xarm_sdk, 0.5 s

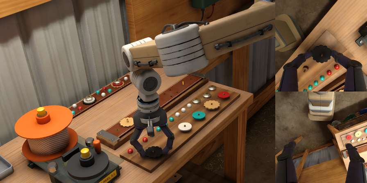R 284 16 303, 0 0 -100, 0 100 0, 126, tips 0 -74 146, 0 74 147. L 188 592 30, -1 0 -100, 34 94 0, 47, tips 0 33 146, 0 -31 146. Base. Camera -618 887 717, 83 -28 -49, -37 -92 -11
right.set_servo_cartesian([284.1, 16.4, 303.4, -179.9, -0.1, 180.0])
right.set_gripper_position(850)
right.move_thumb(0.0, -74.4, 146.1)
right.move_index(0.0, 73.6, 146.7)
left.set_servo_cartesian([188.0, 591.6, 30.0, -179.8, -0.4, 160.2])
left.set_gripper_position(314)
left.move_thumb(0.0, 32.6, 146.2)
left.move_index(0.0, -30.6, 146.4)
base.move(0.0, 0.0, 0.0)

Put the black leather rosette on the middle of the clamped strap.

right.set_servo_cartesian([284.0, 16.2, 303.5, -179.9, -0.2, 180.0])
left.set_servo_cartesian([195.0, 587.7, 60.6, -179.7, -0.4, 160.2])
left.set_gripper_position(213)
left.move_thumb(0.0, 22.2, 144.2)
left.move_index(0.0, -18.2, 143.7)
